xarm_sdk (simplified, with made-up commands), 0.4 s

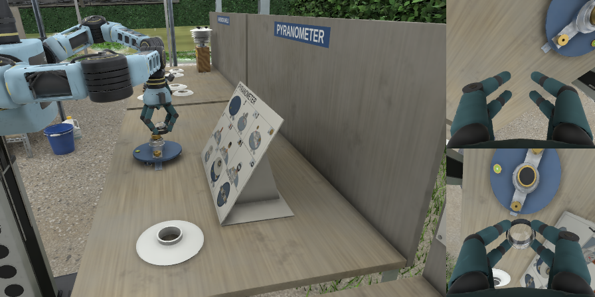R 439 -72 144, -1 -1 -100, 96 27 -1, 29, tips 19 -22 130, 19 23 131, -19 23 130, -19 -22 131. L 463 200 147, 0 0 -100, -76 -65 0, 30, tips 19 24 131, 19 -23 131, -19 -23 131, -19 23 131. Base. Camera 369 -1072 498, 25 88 -41, 96 -28 -3
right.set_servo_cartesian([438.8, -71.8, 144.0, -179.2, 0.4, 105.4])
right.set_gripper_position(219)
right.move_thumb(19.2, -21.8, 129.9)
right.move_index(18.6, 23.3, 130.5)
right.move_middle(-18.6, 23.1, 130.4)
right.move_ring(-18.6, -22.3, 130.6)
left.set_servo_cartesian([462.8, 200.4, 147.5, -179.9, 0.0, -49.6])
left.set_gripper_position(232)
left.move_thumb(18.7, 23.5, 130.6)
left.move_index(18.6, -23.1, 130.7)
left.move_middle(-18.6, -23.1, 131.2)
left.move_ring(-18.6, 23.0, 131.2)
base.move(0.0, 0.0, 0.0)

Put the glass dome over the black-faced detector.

right.set_servo_cartesian([428.6, 0.5, 175.1, -179.3, -0.3, 141.9])
right.set_gripper_position(105)
right.move_thumb(18.2, 2.1, 119.9)
right.move_index(18.6, -14.5, 110.6)
right.move_middle(-18.6, -13.6, 110.5)
right.move_ring(-18.6, 14.5, 111.6)
left.set_servo_cartesian([462.8, 200.8, 147.5, -180.0, -0.1, -49.6])
left.set_gripper_position(233)
left.move_thumb(18.6, 22.8, 130.6)
left.move_index(18.6, -22.8, 130.7)
left.move_middle(-18.6, -23.4, 131.3)
left.move_ring(-18.6, 23.4, 131.2)
